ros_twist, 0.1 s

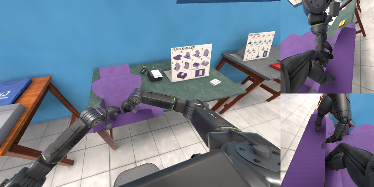R 492 -30 794, -4 -9 -99, 49 87 -10, 0, tips 11 40 103, 18 39 105, 4 42 105, -10 43 102, -23 44 92. L 456 41 831, 8 -8 -99, -71 69 -11, 33, tips 14 -18 105, 17 -64 105, 3 -64 105, -10 -63 102, -23 -65 92. Base. Camera 127 -21 1373, 65 -19 -74, -27 -96 0

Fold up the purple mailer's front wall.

right_twist: {linear: {x: 0.000, y: 0.000, z: 0.000}, angular: {x: 0.00, y: 0.00, z: 0.00}}
right_gripper: {position: 0.000}
right_thumb: {thumb_x: -0.004, thumb_y: -0.019, thumb_z: 0.006}
right_index: {index_x: 0.000, index_y: 0.000, index_z: 0.000}
right_middle: {middle_x: 0.000, middle_y: 0.000, middle_z: 0.000}
right_ring: {ring_x: 0.000, ring_y: 0.000, ring_z: 0.000}
right_little: {little_x: 0.000, little_y: 0.000, little_z: 0.000}
left_twist: {linear: {x: 0.000, y: 0.000, z: 0.000}, angular: {x: 0.00, y: 0.00, z: 0.00}}
left_gripper: {position: 0.019}
left_thumb: {thumb_x: -0.001, thumb_y: 0.011, thumb_z: 0.000}
left_index: {index_x: 0.000, index_y: 0.000, index_z: 0.000}
left_middle: {middle_x: 0.000, middle_y: 0.000, middle_z: 0.000}
left_ring: {ring_x: 0.000, ring_y: 0.000, ring_z: 0.000}
left_little: {little_x: 0.000, little_y: 0.000, little_z: 0.000}
cmd_vel: {linear: {x: 0.000, y: 0.000}, angular: {z: 0.00}}
